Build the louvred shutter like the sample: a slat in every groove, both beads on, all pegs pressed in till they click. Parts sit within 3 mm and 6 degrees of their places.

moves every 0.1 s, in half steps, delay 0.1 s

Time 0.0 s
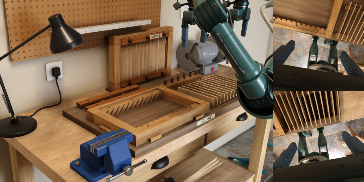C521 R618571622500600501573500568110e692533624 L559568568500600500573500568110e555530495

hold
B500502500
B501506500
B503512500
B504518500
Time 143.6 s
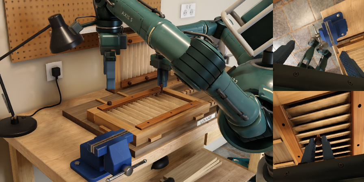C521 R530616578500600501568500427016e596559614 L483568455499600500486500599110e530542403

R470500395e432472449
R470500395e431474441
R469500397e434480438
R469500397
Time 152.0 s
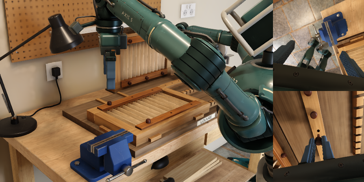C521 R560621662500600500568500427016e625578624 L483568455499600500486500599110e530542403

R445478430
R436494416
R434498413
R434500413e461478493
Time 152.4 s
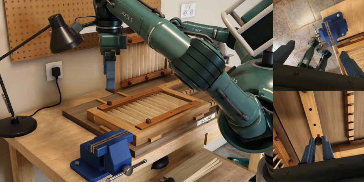C521 R548616647500600501568500427016e620574623 L483568455499600500486500599110e530542403

R434500413
R434500415
R434502415
R434500415
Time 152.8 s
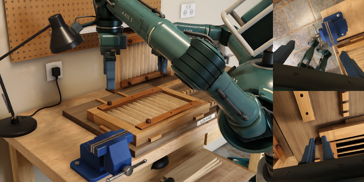C521 R533616627500600501568500427016e609570621 L483568455499600500486500599110e530542403

R434498415e439478477
R434500415e436478473
R434498415e433480468
R434500415
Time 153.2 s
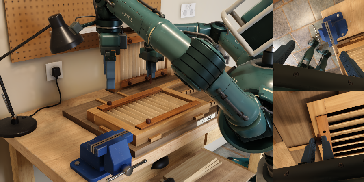C521 R518616608500600501568500427016e595565616 L483568455499600500486500599110e530542403

R434500415
R433500417
R438502422
R457520444
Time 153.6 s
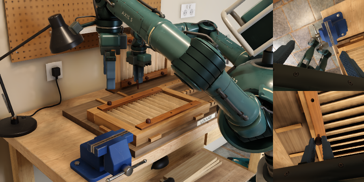C521 R503616590500600500568500427016e579563607 L483568455499600500486500599110e530542403

R477534472
R491524492
R498508500
hold
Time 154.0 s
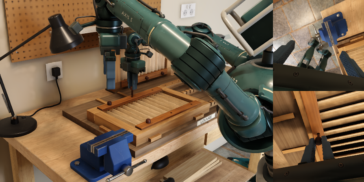C521 R499621584500600500568500427016e572565603 L483568455499600500486500599110e530542403

hold
R500508500
R502516500
R502520502
R500522502
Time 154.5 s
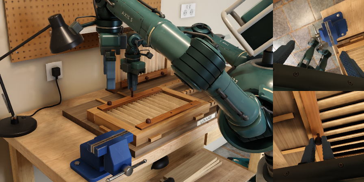C521 R499623584500600500568500427016e572566603 L483568455499600500486500599110e530542403

R500526500
R502522500
R502516500
hold
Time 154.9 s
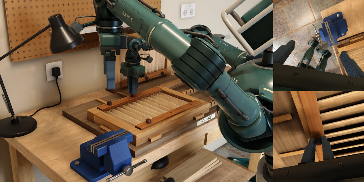C521 R499627584500600500568501427016e572568604 L483568455499600500486500599110e530542403

hold
R500504500500500500510
R500498500500500500508
R500486500
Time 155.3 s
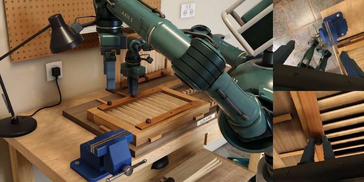C521 R499627584499600500568501427023e572568604 L483568455499600500486500599110e530542403

R498474500
R495478505
R490488510
R487498514
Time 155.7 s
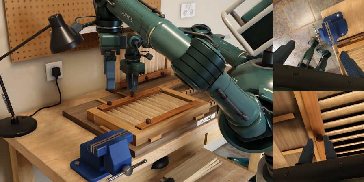C521 R498623585499600500568501427024e572567603 L483568454499600500486500599110e530542403

R487508514
R492520509e492506497
R498530502e496506499
R500536500
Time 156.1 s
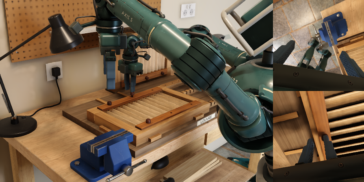C521 R496625587499600500568501427024e570568602 L483568454499600500486500599110e530542403

R500542500
R500530500
hold
hold
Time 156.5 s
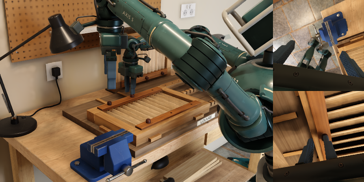C521 R496627587499600500568501427024e570568603 L484568454499600500486500599110e530542403

R500498502500500498507
R505472507500500500500
R529458533
R556466561
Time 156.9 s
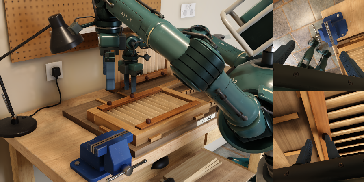C521 R497624588499600500568500427031e571568603 L483568455499600500486500599110e530542403

R570486577
R571500581
R571504581e576506542
R573502582e575506535
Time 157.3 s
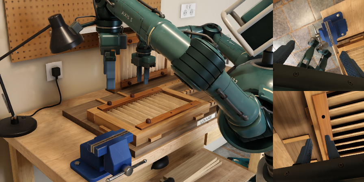C521 R512621605499600500568501427031e586567613 L483568455499600500486500599110e530542403

R573502584e574512531
R573504584e570518527
R571504583e565520522
R571504581e562520517
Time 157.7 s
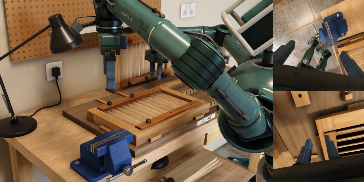C521 R528622624499600500568501427031e603570620 L483568455499600500486500599110e530542403

R571504581e561518513
R573504584
R573504584
R571502583
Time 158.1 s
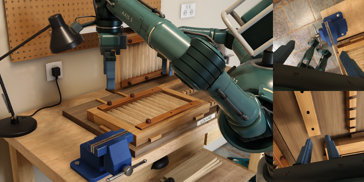C521 R545623642499600500568501427031e617574623 L483568455499600500486500599110e530542403

R571502583
R571504583502500498500
R571504583
R567508579
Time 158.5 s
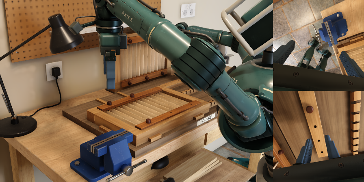C521 R561623661499600500568501427031e625579624 L483568455499600500486500599110e530542403

R549530557
R527552531
R510552514
R501538504
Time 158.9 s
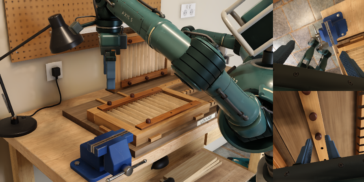C521 R570631671499600500568500427031e629582624 L483568455499600500486500599110e530542403

R498520500
R500506498
Re500492500
hold
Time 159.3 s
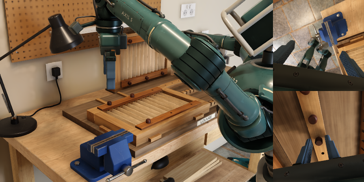C521 R570635672499600500568501427031e629583624 L483568455499600500486500599110e530542403

hold
hold
R500500500500500500469
hold
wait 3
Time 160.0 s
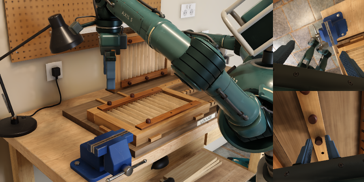C521 R570635672499600500568501427031e629582624 L483568455499600500486500599110e530542403

hold
hold
hold
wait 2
R500474500
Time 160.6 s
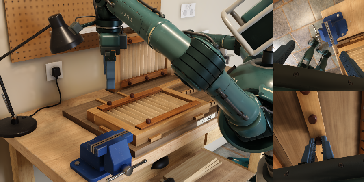C521 R570635672499600500568501427016e629582624 L483568455499600500486500599110e530542403

R498446500
R497424495
R496420485
R488444451
